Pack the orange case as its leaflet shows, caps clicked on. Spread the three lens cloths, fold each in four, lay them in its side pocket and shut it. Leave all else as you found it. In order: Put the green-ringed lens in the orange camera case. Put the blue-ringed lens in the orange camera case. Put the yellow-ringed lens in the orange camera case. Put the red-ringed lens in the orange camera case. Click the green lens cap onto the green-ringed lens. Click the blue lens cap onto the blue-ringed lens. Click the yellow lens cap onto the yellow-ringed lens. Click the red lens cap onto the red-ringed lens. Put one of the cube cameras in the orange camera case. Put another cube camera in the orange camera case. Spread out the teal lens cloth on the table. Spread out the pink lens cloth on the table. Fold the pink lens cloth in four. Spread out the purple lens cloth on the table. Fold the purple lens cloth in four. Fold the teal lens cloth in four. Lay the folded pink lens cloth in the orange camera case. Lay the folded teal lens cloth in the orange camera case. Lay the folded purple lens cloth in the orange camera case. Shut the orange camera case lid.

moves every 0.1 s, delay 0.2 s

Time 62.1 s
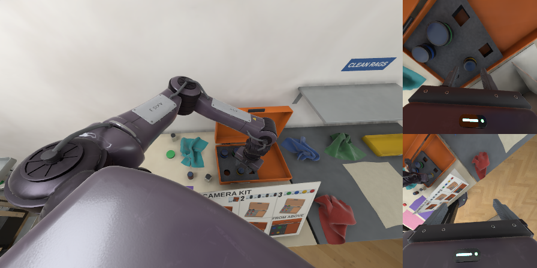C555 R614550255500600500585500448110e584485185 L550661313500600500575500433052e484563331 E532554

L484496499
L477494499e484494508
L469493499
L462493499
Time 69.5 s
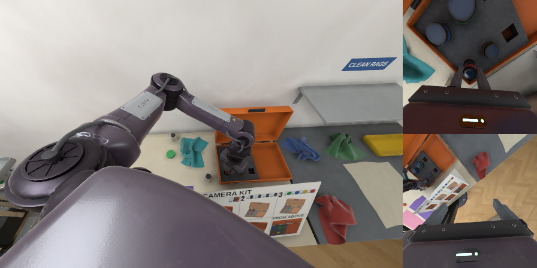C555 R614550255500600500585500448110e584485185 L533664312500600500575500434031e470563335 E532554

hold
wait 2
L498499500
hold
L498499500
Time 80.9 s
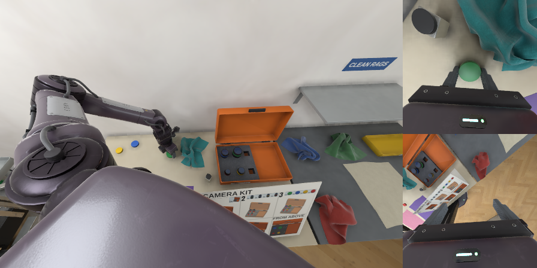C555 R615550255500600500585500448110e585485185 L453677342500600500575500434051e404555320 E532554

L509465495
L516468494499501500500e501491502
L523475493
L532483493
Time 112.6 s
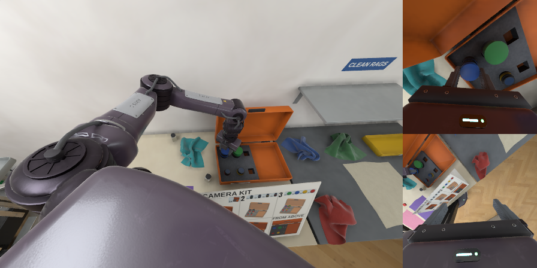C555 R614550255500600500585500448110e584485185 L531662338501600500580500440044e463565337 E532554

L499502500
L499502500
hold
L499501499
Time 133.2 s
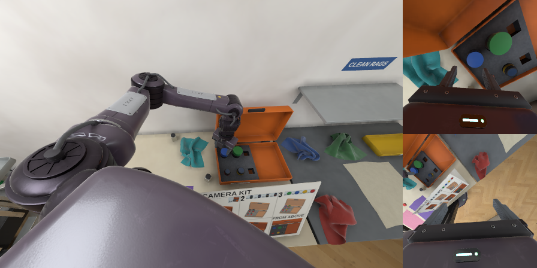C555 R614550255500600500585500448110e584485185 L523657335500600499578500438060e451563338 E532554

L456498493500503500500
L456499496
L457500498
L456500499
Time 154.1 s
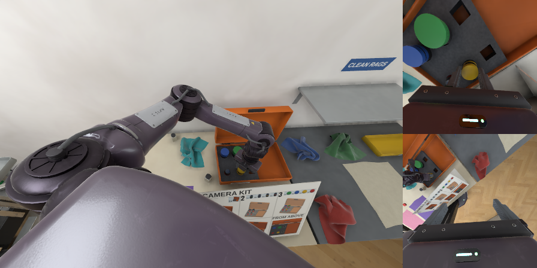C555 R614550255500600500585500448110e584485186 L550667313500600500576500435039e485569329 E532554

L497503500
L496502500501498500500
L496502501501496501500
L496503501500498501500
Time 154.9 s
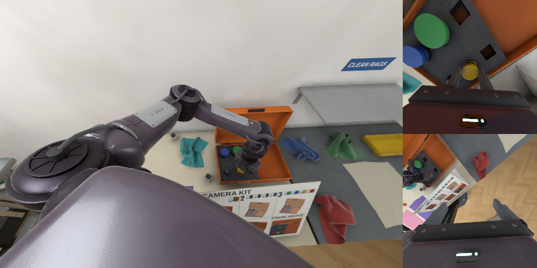C555 R614550255500600500585500448110e584485186 L550667313501600499574499433039e484569330 E532554

L497503501501497501500
L498503501
L499503501501500501500
L499503500501503500500
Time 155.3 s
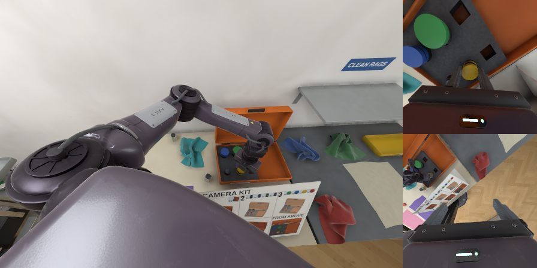C555 R614550256500600500585500448110e584485186 L550667313500600499576500434039e484569329 E532554

L498503500501503500500
L499503500501500500500
L499502499500497500500
L498502498500497500500
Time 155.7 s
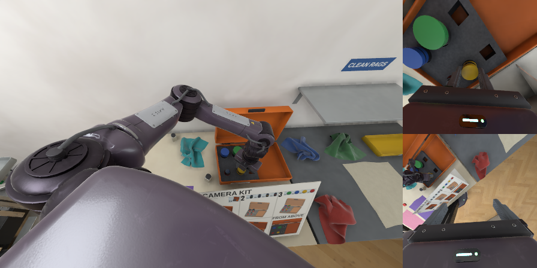C555 R614550256500600500585500448110e584485186 L551667313500600500574500433039e485569329 E532554

L497503499
L497503499501502500500
L497502499501504500500
L496502500501502501500
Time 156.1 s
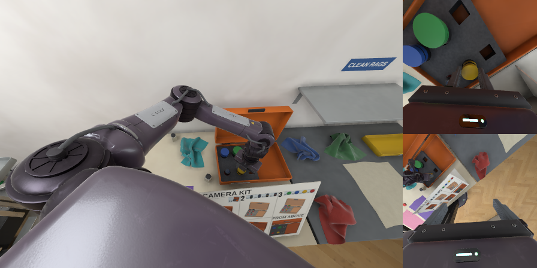C555 R614550255500600500585500448110e584485186 L550667313500600500575500434039e484569329 E532554

L495503501500498501500
L495503501500496500500
hold
L495503500501502501500
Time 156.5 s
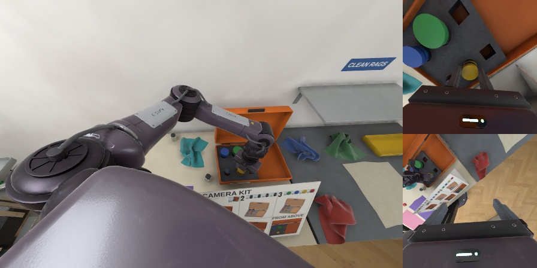C555 R614550255500600500585500448110e584485185 L550667313500600500576499435039e483569329 E532554

L495503501500504501500
L496503501
L496503501501499501500
L496503502501497501500
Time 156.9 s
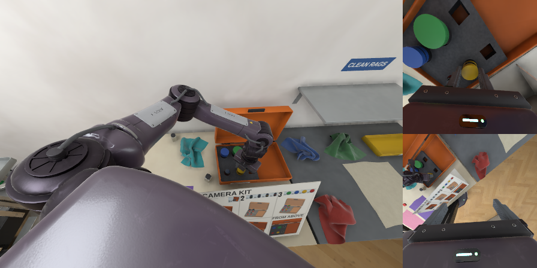C555 R614550255500600500585500448110e584485186 L550667313501600499574499432039e483569330 E532554

hold
L497503501501500501500
L497503502501503501500
hold
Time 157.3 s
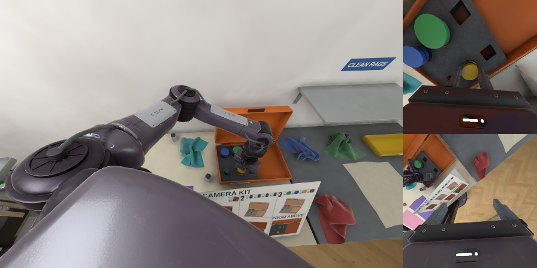C555 R614550256500600500585500448110e584485186 L550667314500600500575499434039e483569330 E532554

L498503502501499501500
L499503501501497501500
L499503501501497500500
L499503501501499500500
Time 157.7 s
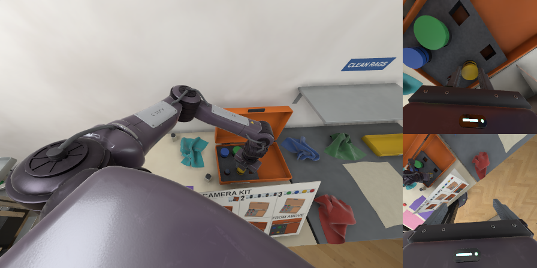C555 R614550256500600500585500448110e584485186 L550667314500600500575500434039e484569329 E532554

L500503500501502500500
L500503499501503500500
L500503498500501500500
L499502498500498500500
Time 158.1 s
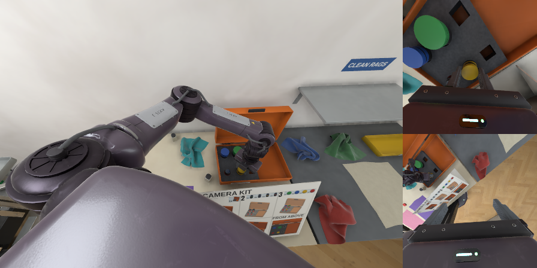C555 R614550256500600500585500448110e584485186 L551667313499600500574500433039e485569329 E532554

L499502498500496499500
L498502499501498499500
L497502499501502499500
L497503500500504500500
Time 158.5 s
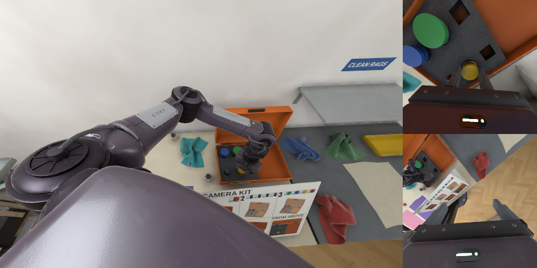C555 R614550255500600500585500448110e584485185 L551667313499600500576500435039e485570329 E532554

L497503501500502500500
L496502501500498500500
L496502500500496500500
L497503499500498501500
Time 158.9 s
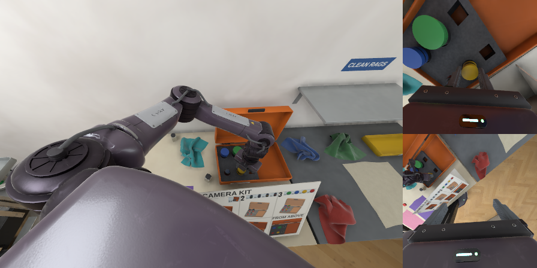C555 R614550255500600500585500448110e584485185 L550667313500600500575500434039e484570329 E532554

L497503499501502501500
L496503499501504501500
hold
L497503500500499501500
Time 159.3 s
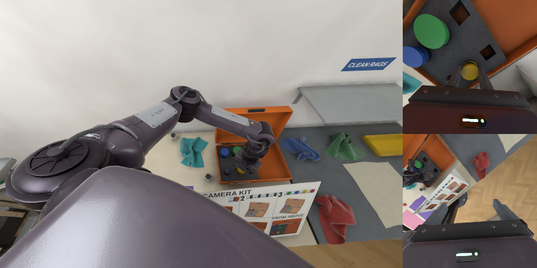C555 R614550255500600500585500448110e584485185 L550667313500600500574500433039e484570329 E532554

L496503500500497500500
hold
L497503499500501501500
L497502499500503501500
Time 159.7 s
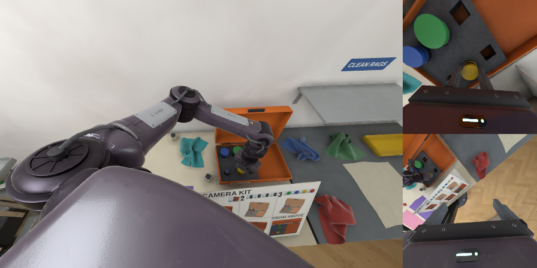C555 R614550255500600500585500448110e584485185 L550667313501600500576499434039e483570329 E532554

L497503499
L497503500501500501500
L497503500501497501500
L497503499
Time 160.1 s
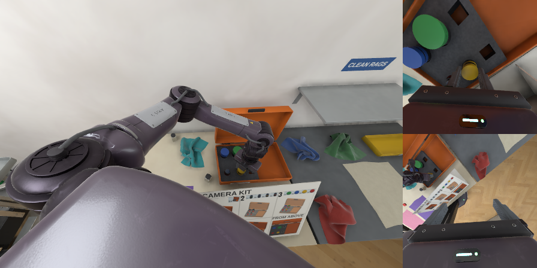C555 R614550255500600500585500448110e584485185 L550667313500600500574500433039e484570329 E532554

L496503499
L496503499500503501500
L497503500500504501500
L496503500500501501500
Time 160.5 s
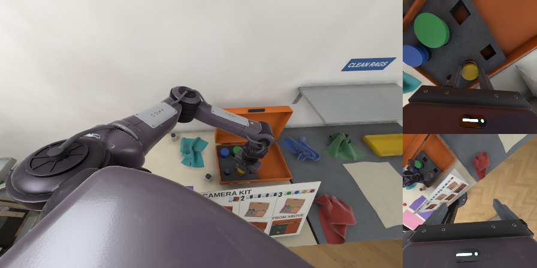C555 R614550255500600500585500448110e584485185 L550667313500600500575500433039e484570329 E532554

L496502500500498500500
L496503500500497500500
hold
L496503500501501501500
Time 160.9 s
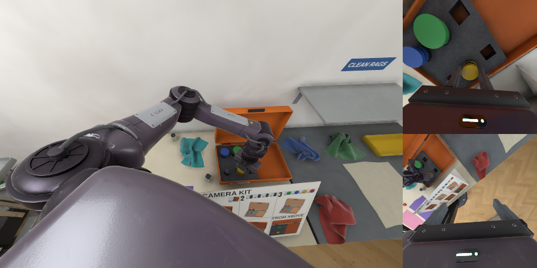C555 R614550255500600500585500448110e584485185 L550667313501600499575499434039e483570329 E532554

L497503500501503501500
L497503501
L497503500500499501500
L497503500500497501500
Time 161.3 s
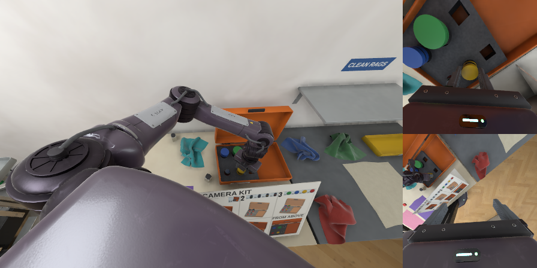C555 R614550255500600500585500448110e584485186 L550667313500600500574500433039e483570329 E532554

L498502500
L499503499501501500500
L499503499501503500500
L498503499
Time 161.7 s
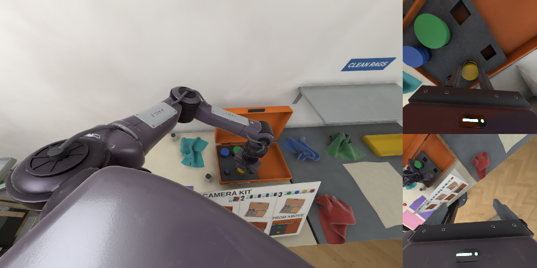C555 R614550255500600500585500448110e584485186 L550667313500600500575500434039e484570329 E532554

L498502499500499501500
L497502499500497501500
L496503499
L496503499501500500500
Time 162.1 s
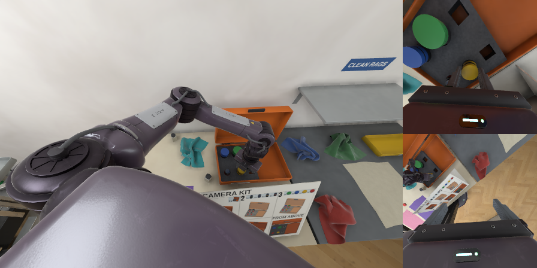C555 R614550255500600500585500448110e584485186 L550667313500600499575500434039e484570329 E532554

L496503499501503500500
L496502500
L495503502
L496503502500498501500
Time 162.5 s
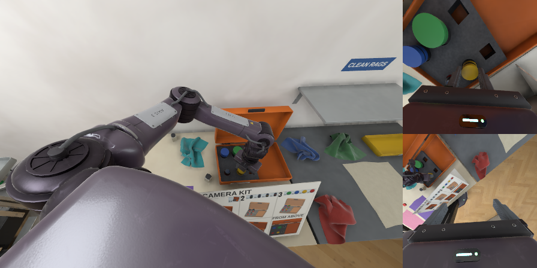C555 R614550255500600500585500448110e584485186 L550667313500600500574500433039e483570329 E532554

L496503502500497501500
hold
L496503500501502501500
L496503501501504501500
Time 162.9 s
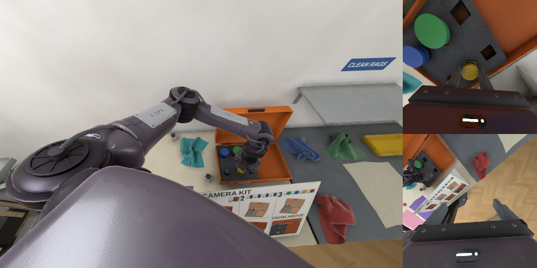C555 R614550255500600500585500448110e584485185 L550667313500600499576499435039e483570329 E532554

hold
hold
L496502500500499501500
L496500500500498501500
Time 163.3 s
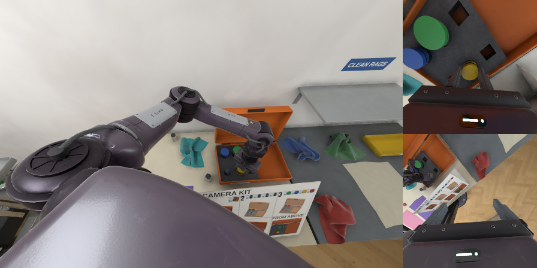C555 R614550255500600500585500448110e584485186 L550667314500600500573500432039e483570329 E532554

L496499500
L497499500
hold
hold
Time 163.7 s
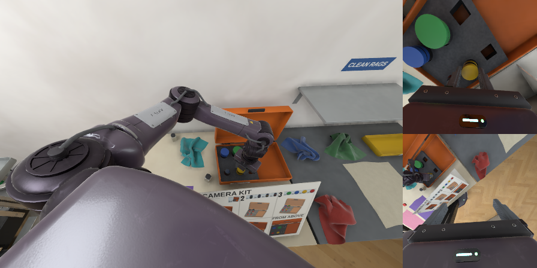C555 R614550255500600500585500448110e584485185 L549667313499600500574500433039e483570329 E532554

L499499499
L500500499
L501500499
L501500498
hold
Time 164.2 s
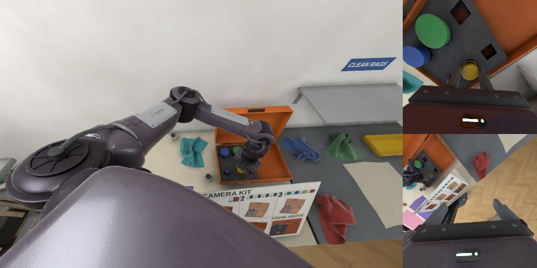C555 R614550255500600500585500448110e584485185 L550667313499600500575501433039e484570329 E532554

hold
hold
L499501500
L499505500
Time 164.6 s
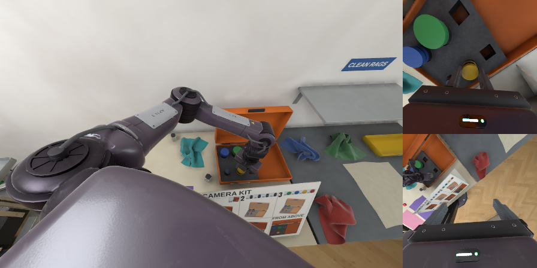C555 R614550255500600500585500448110e584485185 L550667313499600500574501433039e484570328 E532554

L498507500
L498509500
L498510500
L498510500
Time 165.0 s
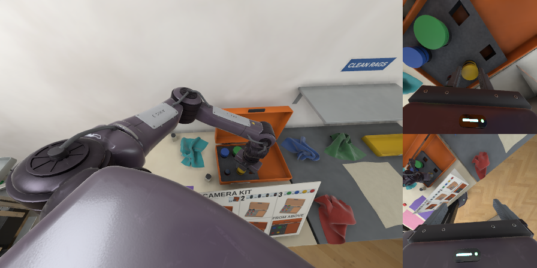C555 R614550255500600500585500448110e585485186 L551667314499600501574501433039e485571329 E532554

L498510500
L498508500
L498508500
L497508500
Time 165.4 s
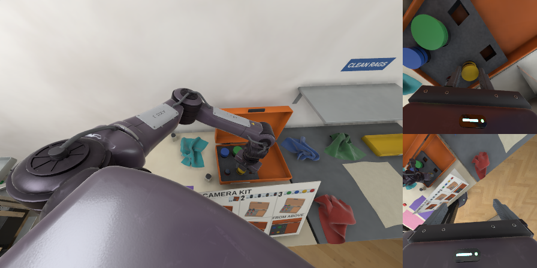C555 R614550256500600500585500448110e584485186 L551669314499600500574501433040e485571328 E532554

L497509500
hold
L497510500500499500500
hold
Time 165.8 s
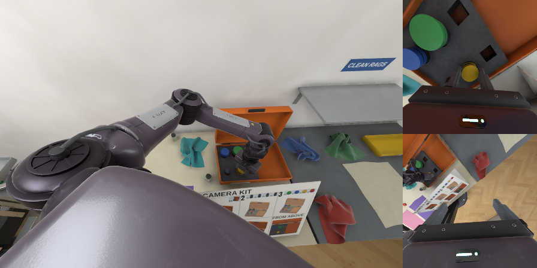C554 R614550256500600500585500448110e585485186 L551669314500600500574500433040e485571329 E532554

L497510500
L497510500
L497510500
L497510500
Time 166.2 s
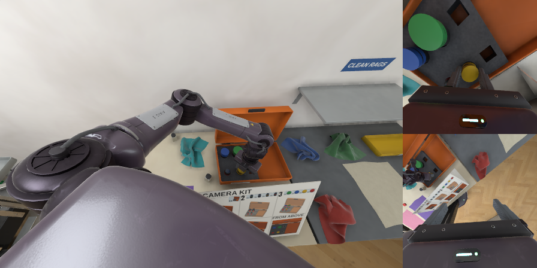C554 R615550256500600500585500448110e585485186 L551669314500600500575500434040e485572328 E532554

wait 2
L497505500
L497500500
L497496500
L496491500
